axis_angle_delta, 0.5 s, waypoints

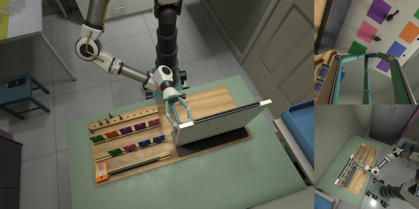R 611 -32 134, 99 16 0, 0 0 100, 10, tips 0 -12 199, 11 6 198, -9 5 199. Base. Camera 851 -149 889, -44 3 -90, 13 99 -4

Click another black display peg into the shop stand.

position: 0.8 0.1 0.0; gripper: 0.0; thumb: 0.0 0.9 -0.3; index: -1.2 -0.7 -0.5; middle: 1.2 -0.7 -0.5
base: 0.0 0.0 0.0
